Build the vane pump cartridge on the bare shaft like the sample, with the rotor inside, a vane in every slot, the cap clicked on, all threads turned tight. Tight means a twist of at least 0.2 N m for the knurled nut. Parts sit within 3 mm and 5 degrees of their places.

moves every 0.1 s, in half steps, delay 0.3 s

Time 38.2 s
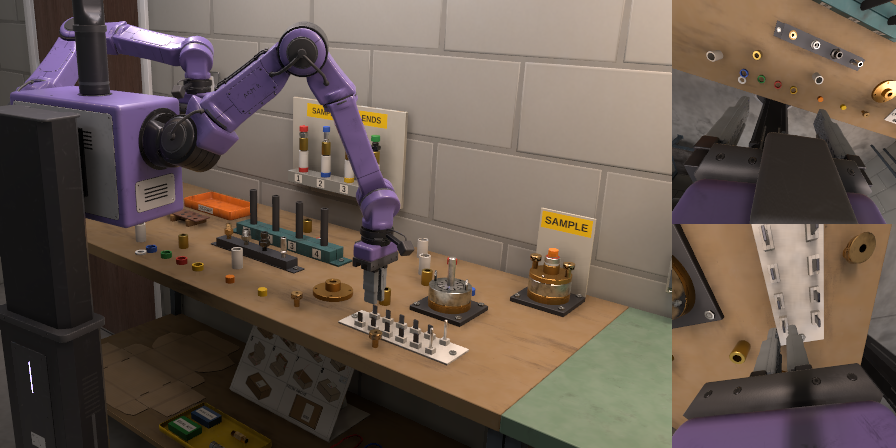C517 R524650604500600500436500423014e486520598 L416587695500600500586500448094e337524723

hold
hold
hold
hold
R499500499500500500486
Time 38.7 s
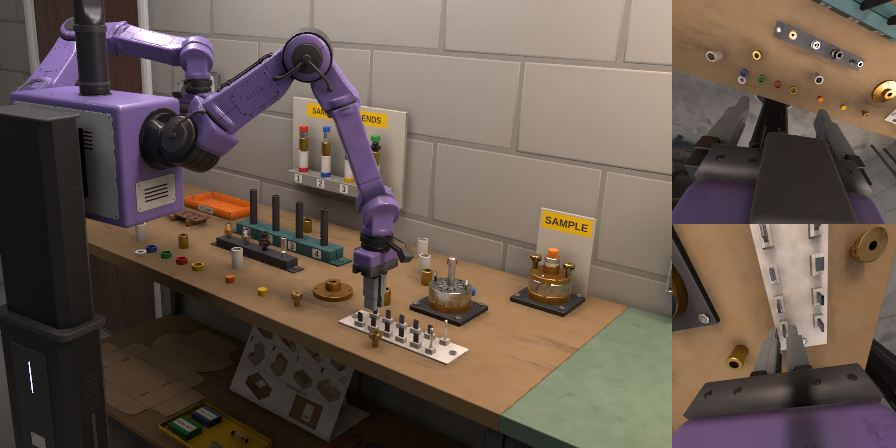C517 R524653604500600500436500423014e488523598 L416587695500600500586500448094e337524723

hold
hold
R500500500
R500488500
R501468501
R516444507500494500500
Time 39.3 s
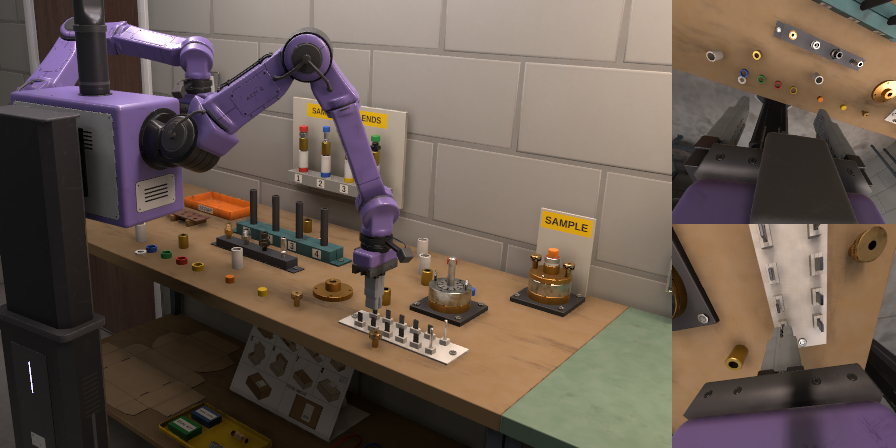C517 R524653604500600500436500423002e488523598 L416587695500600500586500448094e337524723

R537424517500480500500
R566416527500466500500e479476493
R587422537500454500500e493492504
R604432543500448500500e510510507
R611442547500442500500
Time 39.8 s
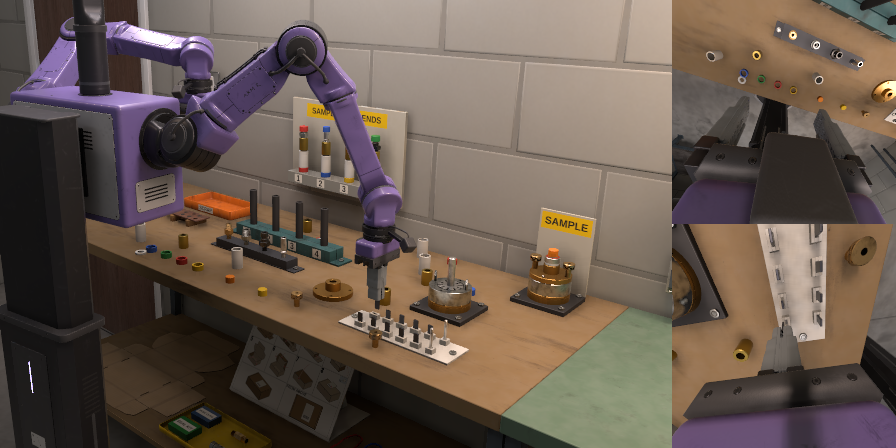C517 R526647605501600500438500421002e484519597 L416587695500600500586500448094e337524723

R617448550500440500500
R617452550500438500500
R602470543500448500500
R575500530501464499500
R545530517
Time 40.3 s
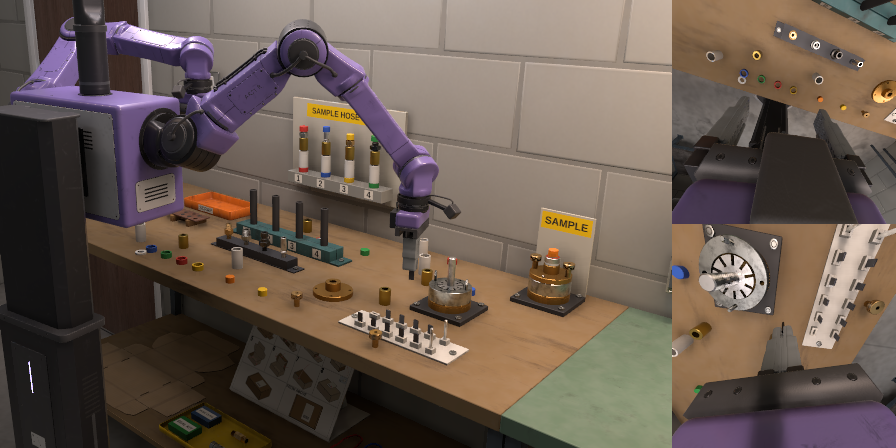C517 R545633613500600500469500405002e486521597 L416587695500600500586500448094e337524723

R523552509
R508556503
R501550501
R500536500
hold
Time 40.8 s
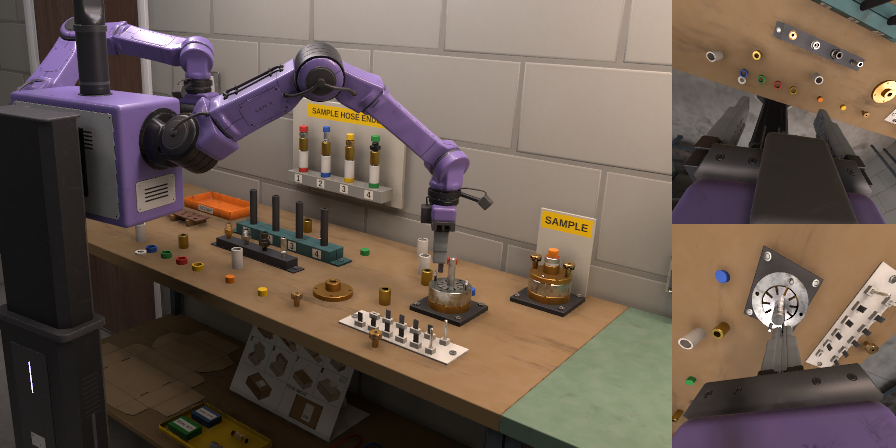C517 R560633619500600500493500400002e493531597 L416587695500600500586500448094e337524723

R500510500
hold
hold
hold
hold
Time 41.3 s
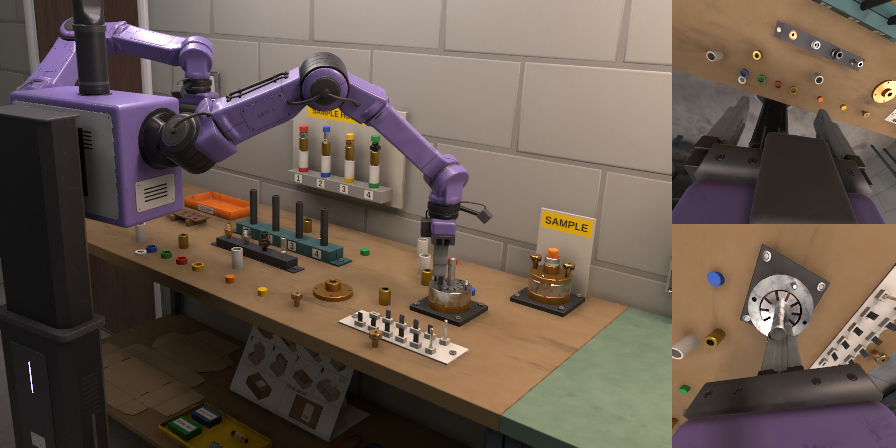C517 R560640619500600501493501400002e496535598 L416587695500600500586500448094e337524723

hold
R499508499
R499518499
R499528499
R500530500
hold
